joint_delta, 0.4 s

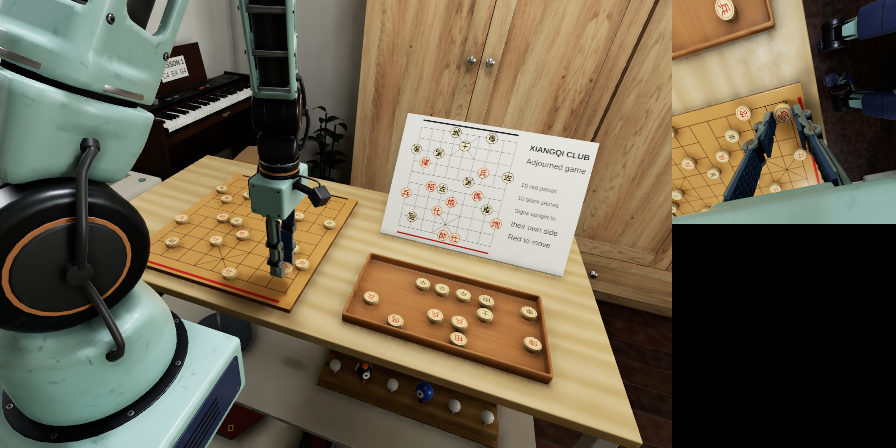R joints 23 26 22 133 -25 24 -69, 374 -17 859, 0 0 -100, -100 1 0, 29. Torso joints 364. Base. Camera -115 -260 1306, 80 23 -55, 32 -95 6

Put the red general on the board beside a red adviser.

R371537564482413516441471 B500500500
